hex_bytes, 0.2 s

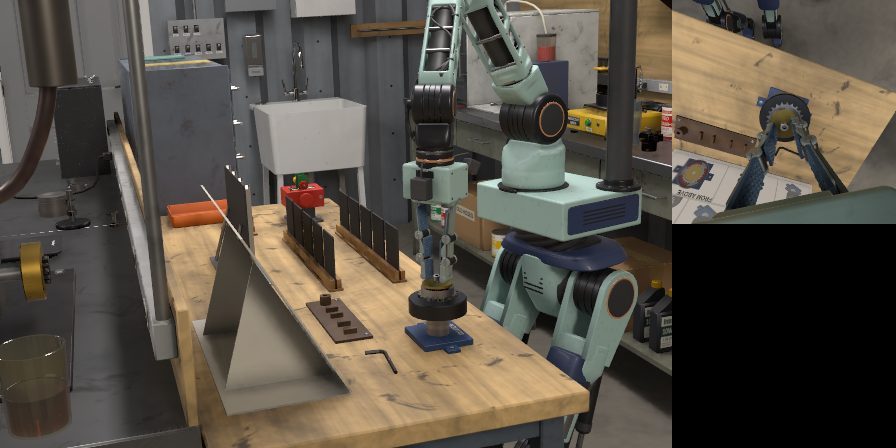R 151 449 1439, -1 100 0, 76 1 -65, 26. Base. Camera 1419, -1 24 97, 100 5 0

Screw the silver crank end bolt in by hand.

8037FB800800800800F06800800800
